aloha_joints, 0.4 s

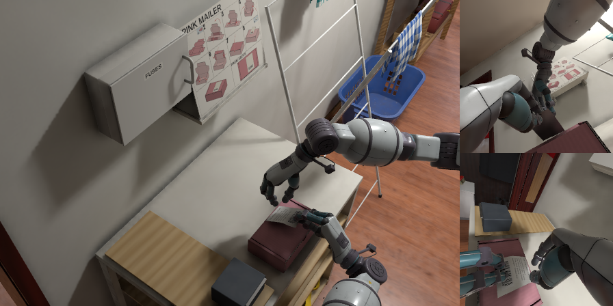R joints 49 28 -44 101 49 -71 2, 671 -15 910, -6 5 -100, 70 71 -1, 12, tips 21 42 153, 30 74 155, 6 74 155. L joints 51 32 -98 105 -76 -91 110, 581 3 902, 96 -3 -28, -28 0 -96, 0, tips 21 -50 152, 29 -64 154, 5 -66 154. Torso joints 543. Base. Camera 249 826 2094, 41 -55 -73, -80 -60 0
[0.892, 0.566, -1.715, 1.834, -1.323, -1.592, 1.916, 0.00, 0.021, -0.050, 0.152, 0.029, -0.064, 0.154, 0.005, -0.066, 0.154, 0.858, 0.490, -0.762, 1.766, 0.856, -1.239, 0.043, 0.10, 0.021, 0.042, 0.153, 0.030, 0.074, 0.155, 0.006, 0.074, 0.155, 0.543, 0.000, 0.000, 0.000]

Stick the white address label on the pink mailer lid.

[0.883, 0.576, -1.711, 1.868, -1.229, -1.563, 1.890, 0.00, 0.024, -0.073, 0.143, 0.029, -0.048, 0.147, 0.006, -0.059, 0.151, 0.859, 0.464, -0.797, 1.695, 0.933, -1.221, -0.081, 0.10, 0.021, 0.043, 0.153, 0.030, 0.074, 0.155, 0.006, 0.074, 0.154, 0.543, 0.000, 0.000, 0.000]
